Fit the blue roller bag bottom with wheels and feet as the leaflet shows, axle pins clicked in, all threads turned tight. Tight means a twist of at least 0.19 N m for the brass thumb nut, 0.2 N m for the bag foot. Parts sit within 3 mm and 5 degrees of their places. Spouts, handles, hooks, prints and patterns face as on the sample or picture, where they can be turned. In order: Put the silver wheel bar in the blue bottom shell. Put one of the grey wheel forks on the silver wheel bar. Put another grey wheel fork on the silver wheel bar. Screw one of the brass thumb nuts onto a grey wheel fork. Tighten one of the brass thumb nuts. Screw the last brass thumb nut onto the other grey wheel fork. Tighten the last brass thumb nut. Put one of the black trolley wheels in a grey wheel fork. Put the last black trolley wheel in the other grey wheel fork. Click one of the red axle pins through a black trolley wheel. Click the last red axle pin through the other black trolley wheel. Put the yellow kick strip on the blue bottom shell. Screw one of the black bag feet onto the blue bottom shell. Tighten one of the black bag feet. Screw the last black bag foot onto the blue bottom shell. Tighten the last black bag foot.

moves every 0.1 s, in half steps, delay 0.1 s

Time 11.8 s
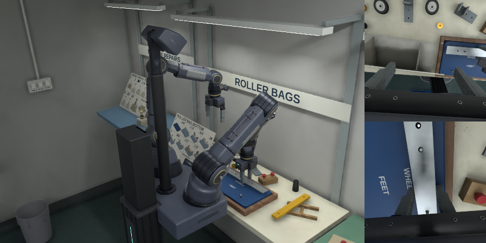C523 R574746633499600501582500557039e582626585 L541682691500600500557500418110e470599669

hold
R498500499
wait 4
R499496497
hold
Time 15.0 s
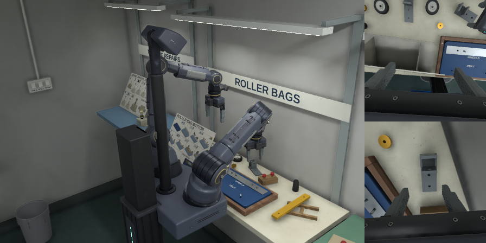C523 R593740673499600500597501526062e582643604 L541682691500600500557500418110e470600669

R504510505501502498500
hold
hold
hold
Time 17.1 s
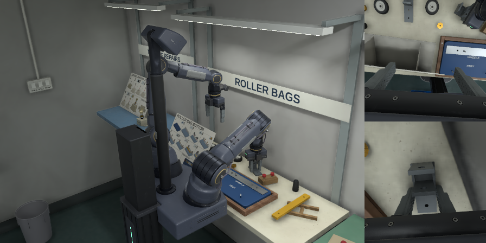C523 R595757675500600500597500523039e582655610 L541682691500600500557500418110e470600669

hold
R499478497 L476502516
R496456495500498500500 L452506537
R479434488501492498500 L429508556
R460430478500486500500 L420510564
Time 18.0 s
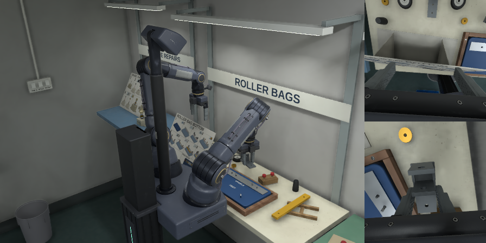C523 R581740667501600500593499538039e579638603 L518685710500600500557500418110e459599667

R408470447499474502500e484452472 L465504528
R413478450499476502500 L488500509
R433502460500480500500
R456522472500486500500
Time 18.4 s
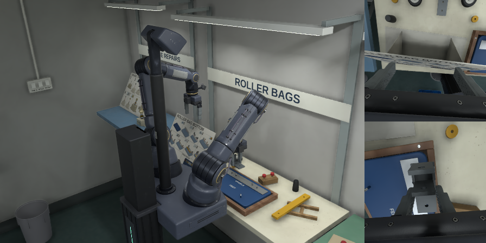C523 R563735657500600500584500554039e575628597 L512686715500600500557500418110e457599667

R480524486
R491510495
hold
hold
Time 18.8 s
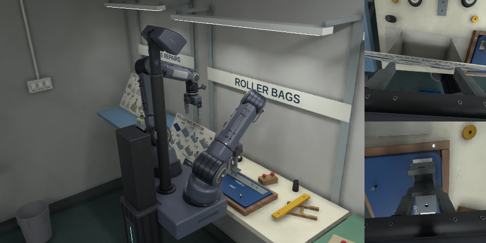C523 R560739655500600500582500557039e574627599 L512686715500600500557500418110e457599667

hold
hold
L499496495
hold
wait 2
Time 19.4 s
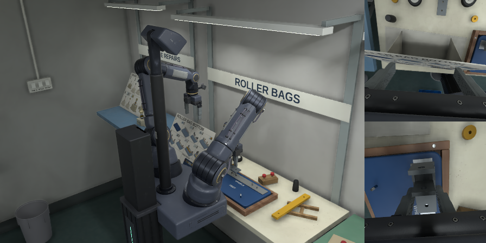C523 R560739655500600500582500557039e574627599 L512686715500600500557500418110e457599667

R499506497
R499514497
R499518497
R499516497
R502516497
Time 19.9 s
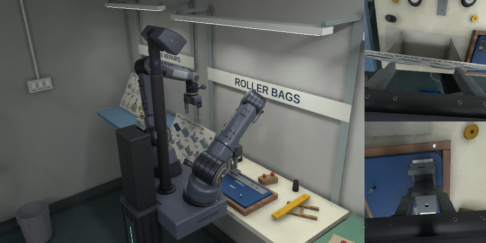C523 R559741655500600500582500557039e574629600 L512686715500600500557500418110e457599667

R502516497
R499516497
R497514498
R498508499
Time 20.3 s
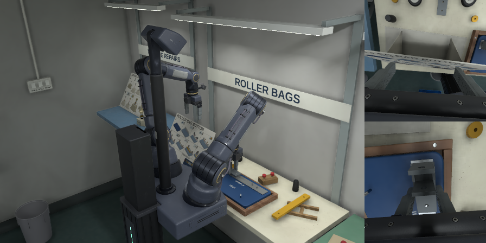C523 R560745655500600500582500557039e575630601 L512686715500600500557500418110e457599667

R501502498
hold
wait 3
R499500497
R499502497499500502519
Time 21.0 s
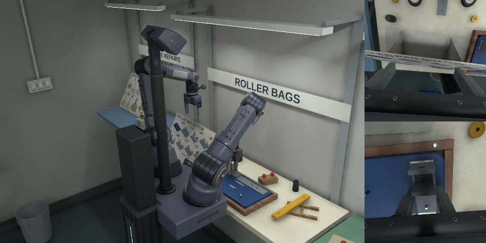C523 R560746655500600500582500557039e575631602 L512686715500600500557500418110e457599667

hold
hold
hold
hold
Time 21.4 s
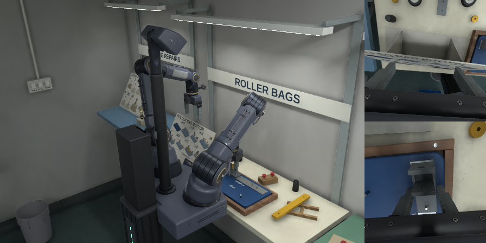C523 R560746655499600499582501557051e575632602 L512686715500600500557500418110e457599667

hold
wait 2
R499476497 L527504486500500500460
R500452496501502498500 L556516480500500500460
R506428478501512498500 L574544489500500500460
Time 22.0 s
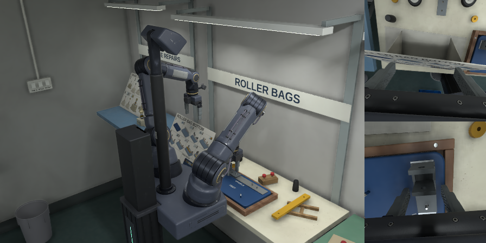C523 R560746655499600499582501557058e575631602 L512686715500600500557500418110e458599667

R515426455500522500500 L575570507500500500460
R528438426500534500500 L572586520500500500472
R536460405500538500500 L569590525
R539474393500542500500 L566590526501498498500
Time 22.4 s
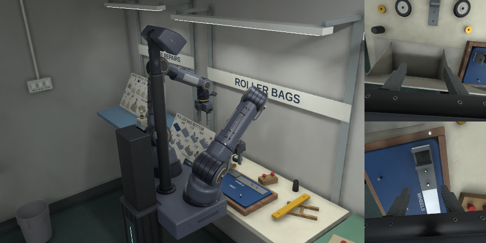C523 R563732647500600500589500545058e574620590 L529699715499600500557500418063e472603676

R538480390499542502500 L563590526
R538482390500542500500 L564590529
R540482391500542500500 L564592529
R542482387500544500500 L564596529
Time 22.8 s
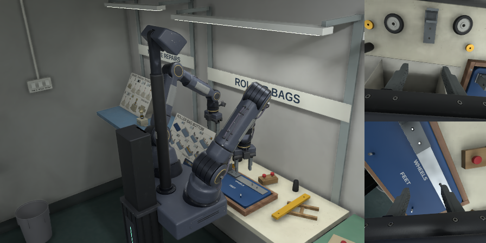C523 R571727625500600500599500517058e572611571 L542718721500600499558500418062e490613686

R541484389500544500500 L559594526
R538484390500542500500 L543586518
R538484390498542499500 L525574513501498498500
R538484390497542501500 L510542506
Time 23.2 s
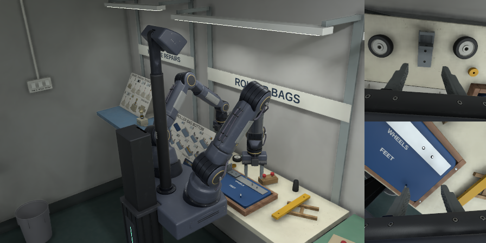C523 R579724603500600501599500486058e566605553 L555737726500600499558500418062e504628693

R540482391499542502500 L502516501
R540482391500542500500
R539482388498542499500
R538484390498542499500
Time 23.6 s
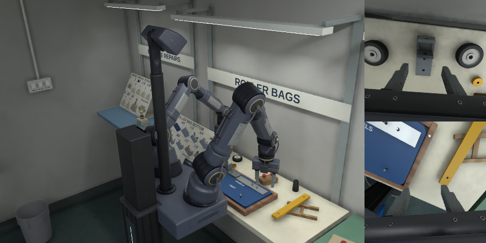C523 R588720580500600501590501457058e557602539 L556743727500600500559500419062e507632695

R539484393500542500500
R540484391500542500500
R540482394498542499500
R534484404498538499500
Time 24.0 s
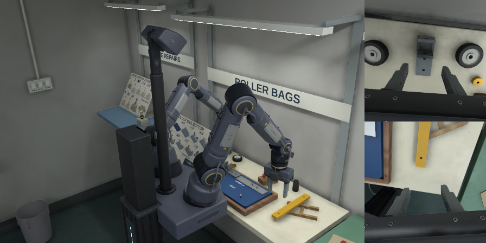C523 R596717558500600501574501432058e549600533 L556743727500600500559500419062e507632695

R526488425498530499500
R516492454498518499500
R506496483
R499498497500500500500
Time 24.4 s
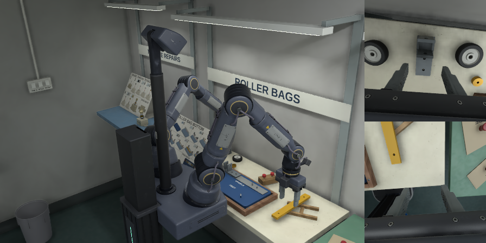C523 R602715543500600500557500418058e548600532 L556743727500600500559500419062e507632695

hold
hold
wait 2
R497500501 L497500501
R496500502
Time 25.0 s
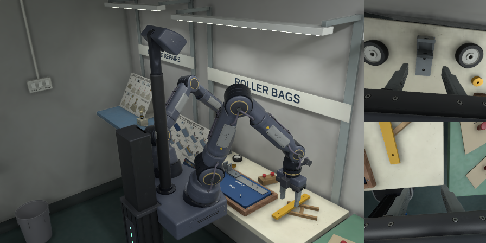C523 R602715542500600500557500418058e548600532 L556743727500600500559500419062e507632695

L499498502
L499498502
hold
hold
L498514499
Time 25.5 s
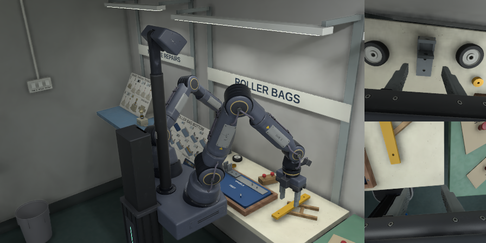C523 R602715543500600500557500418058e548600532 L556743727500600500559500419062e507632695

L499530502
L499542502
L499542502
L497544498
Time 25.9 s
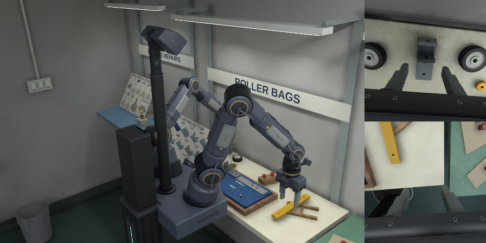C523 R602715543500600500557500418058e548600532 L556748728500600500559500419062e508635696

L497540501
L498528499
L500516500
hold
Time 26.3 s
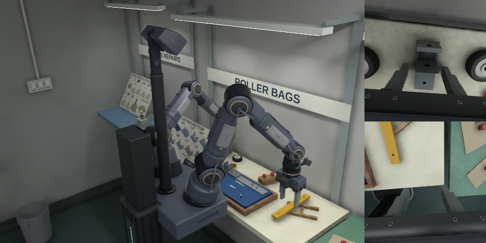C523 R602715543500600500557500418058e548600532 L556756727500600500559500419062e511641698

hold
hold
L498500499500500500466
hold
hold
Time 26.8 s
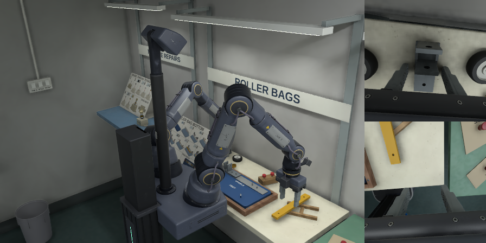C523 R602715543500600500557500418058e548600532 L556757728500600500559500419062e511641698

hold
hold
hold
hold
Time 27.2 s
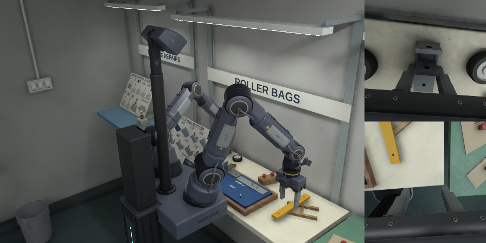C523 R602715543500600500557500418058e548600532 L556757728500600500559500419039e511641698

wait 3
L498476499
L499454495500502500500
L507434474500512500500
L513434447500526500500
L521448419500536500500
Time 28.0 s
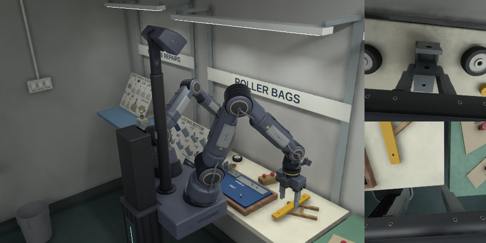C523 R602715543500600500557500418058e548600532 L556750726500600500556500417039e509636696

L526470402500542500500
L531486393500544500500
L533490394500544500500
L537492396500544500500
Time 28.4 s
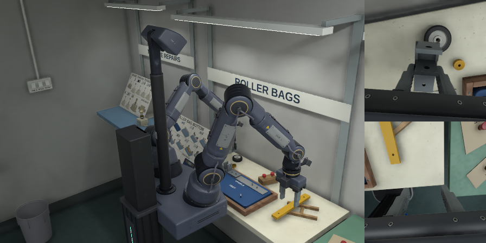C523 R602715543500600500557500418058e548600532 L562742707500600500531500405039e510628688

L538494397500544500500
L540492398500542500500
L538488397500544500500
L536484393498544499500
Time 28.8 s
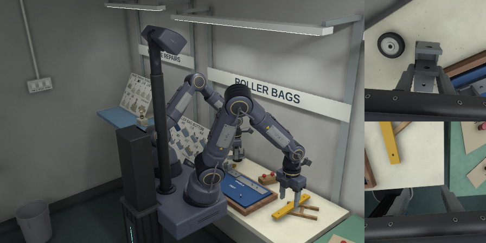C523 R602715543500600500557500418058e548600532 L570741686500600501500501400039e516626680

L530484395498544499500
L523484395500542500500
L516484391500544500500
L513484389500544500500
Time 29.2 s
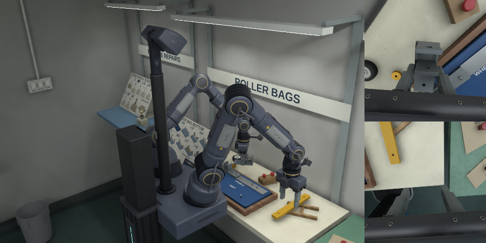C523 R602715543500600500557500418058e548600532 L577738664500600500469500405039e521625671

L512484391500544500500
L513484389500544500500
L515484390498544499500
L518488392498544499500
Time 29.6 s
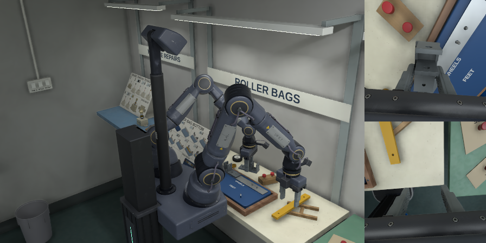C523 R602715542500600500557500418058e548600532 L580735641500600501441500419039e526624662

L521496396498542499500
L518518420500532500500
L512534444500522500500
L505528475498512499500
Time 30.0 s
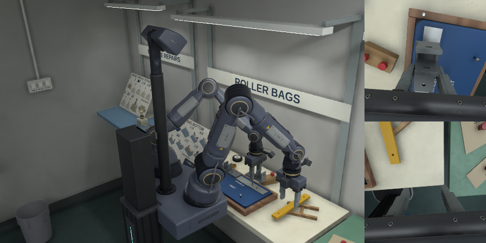C523 R602715542500600500557500418058e548600532 L584735621500600500421500439039e532628652

L500510493498504499500
hold
hold
hold
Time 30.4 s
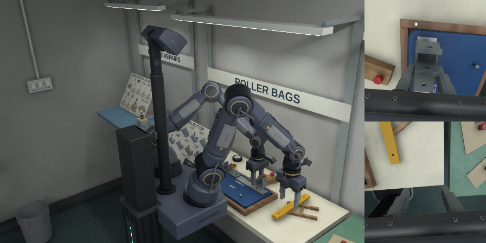C523 R602715542500600500557500418058e548600532 L585739618500600500418500443039e534630651

hold
L499506502502500501500
L500514500
L500518500
L497516501
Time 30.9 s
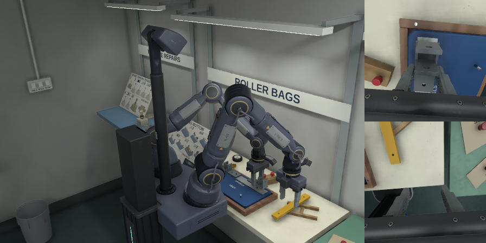C523 R602715542500600500557500418058e548600532 L586741618499600500418500443039e535632650

L497516501e509514505
L497518501
L497516501
L497514501
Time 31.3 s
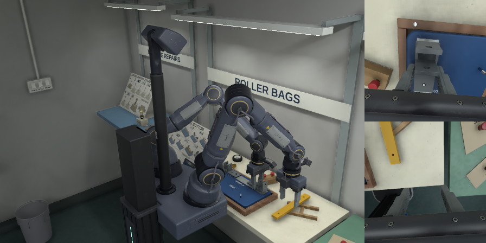C523 R602715542500600500557500418058e548600532 L586745618499600501418500443039e537634650

L497508501
hold
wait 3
L497500501
L497502501500500500519
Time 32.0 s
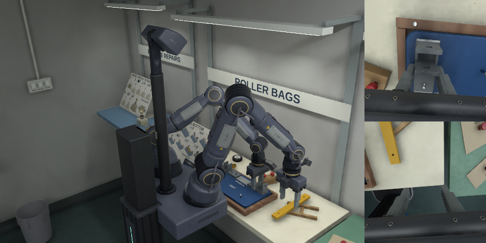C523 R602715542500600500557500418058e548600532 L586746618499600500418500443039e537635650

hold
hold
hold
hold
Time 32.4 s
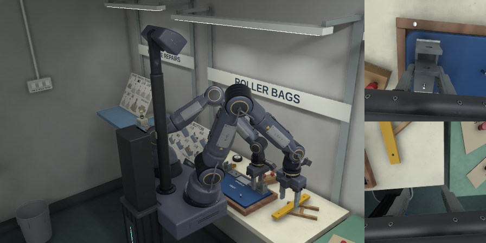C523 R602715542500600500557500418058e548600532 L586746618500600500418500443040e537635650

hold
hold
hold
L498476499
L498452503500496500492
